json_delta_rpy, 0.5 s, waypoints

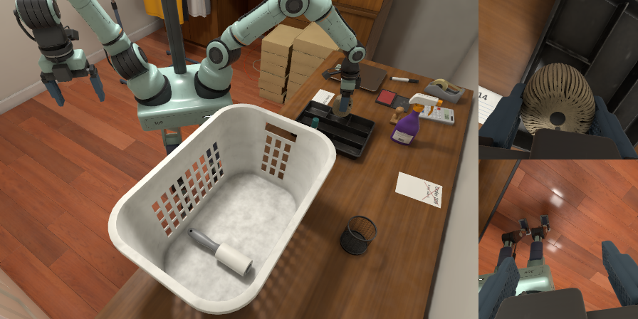R 298 -265 383, 0 0 -100, 0 -100 0, 94. L 143 638 110, 4 7 -100, 89 -46 0, 71. Camera 1023 20 865, -65 13 -75, 20 98 0

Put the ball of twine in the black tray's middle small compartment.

{"right": {"position": {"x": 0.0, "y": -0.6, "z": 0.0}}, "left": {"position": {"x": -2.0, "y": 1.8, "z": -11.6}, "rotation": {"roll": 0.3, "pitch": 0.0, "yaw": 0.1}, "grip": 0.65}}
